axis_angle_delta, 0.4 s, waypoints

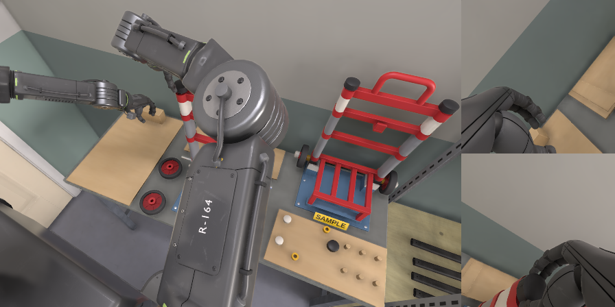R 555 134 459, -1 2 -100, 99 -14 -1, 30, tips 13 16 105, 21 59 106, 6 59 105, -8 36 47, -18 35 42. L 562 333 228, 2 4 -100, -100 6 -2, 29, tips 12 -18 105, 20 -60 105, 6 -61 106, -8 -34 55, -18 -33 50. Base. Camera 162 -223 890, 50 27 -83, 47 -88 0

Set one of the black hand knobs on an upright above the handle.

right position: 0.0 0.0 0.1; rotation: 0.03 0.99 -0.12 0.3; gripper: 3.8; thumb: 0.0 -0.5 0.0; index: 0.0 0.6 0.0; middle: 0.0 0.6 0.0; ring: 0.0 -0.1 0.0; little: 0.1 -0.1 0.1
left position: 0.0 0.0 0.0; gripper: 2.9; thumb: 0.0 0.0 0.0; index: -0.1 0.1 0.0; middle: 0.0 0.0 0.0; ring: 0.0 0.0 0.0; little: 0.0 0.0 0.0
base: 0.0 0.0 0.0
